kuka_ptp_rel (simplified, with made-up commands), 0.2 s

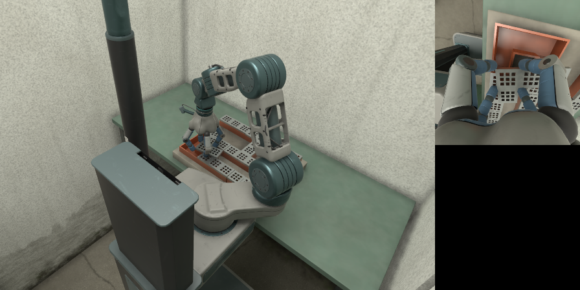R joints 41 -116 19 110 0 51 109, 277 243 95, 0 -1 -100, 83 -56 0, 67, tips 0 -41 156, 43 0 157, 0 45 157, -43 0 157. Torso joints 564. Base. Camera -361 -329 857, 59 47 -66, 66 -75 6

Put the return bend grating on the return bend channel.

PTP_REL {A1 -5.58, A2 2.00, A3 4.54, A4 -6.98, A5 -0.12, A6 2.38, A7 10.16}
GRIP(52.5)
